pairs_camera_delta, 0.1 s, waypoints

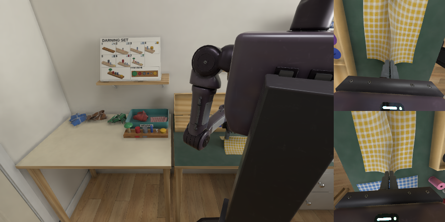R 602 170 955, 2 86 51, 7 -51 85, 2. L 381 166 971, 2 86 51, -7 51 -86, 2. Base. Camera 1482, -2 -88 -48

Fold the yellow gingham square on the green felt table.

R: position x=+1 y=-54 z=+7 rotation rx=+3.2 ry=+0.0 rz=-0.2 grip=-1 | L: position x=+2 y=-54 z=+6 rotation rx=+3.5 ry=+0.0 rz=-0.1 grip=+1 | base forward=+0 left=+0 turn_left=+0.0
